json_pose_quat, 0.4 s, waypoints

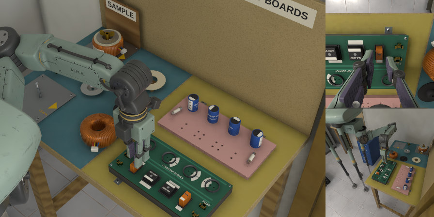R 513 -146 78, 1 0 -100, 21 98 0, 23. Base. Camera -123 -556 1008, 62 33 -71, 47 -88 0
{"arm": {"position": [0.513, -0.146, 0.078], "rotation": [0.003, 0.107, 0.994, -0.001], "gripper": 0.023}, "base": [0.000, 0.000, 0.000]}

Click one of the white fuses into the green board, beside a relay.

{"arm": {"position": [0.679, -0.142, 0.080], "rotation": [0.000, 0.177, 0.984, 0.002]}}
